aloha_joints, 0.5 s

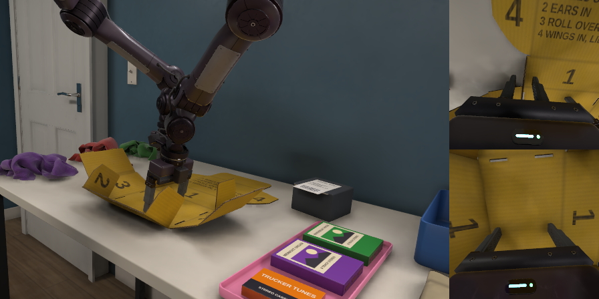R joints 53 2 -112 60 -41 -14 54, 378 64 16, 0 21 -98, 100 1 0, 100. L joints 55 21 -90 44 -61 -12 110, 506 207 48, -7 0 -100, 0 -100 0, 34. Torso joints 946. Base. Camera -201 -568 330, 78 60 -19, 62 -78 6
[0.966, 0.370, -1.567, 0.775, -1.073, -0.203, 1.926, 0.31, 0.933, 0.041, -1.951, 1.047, -0.723, -0.243, 0.938, 0.91, 0.946, 0.000, 0.000, 0.000]

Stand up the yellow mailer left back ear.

[0.995, 0.296, -1.602, 0.633, -1.070, -0.140, 1.883, 0.31, 0.917, 0.033, -1.959, 1.013, -0.707, -0.234, 0.929, 0.91, 0.944, 0.000, 0.000, 0.000]
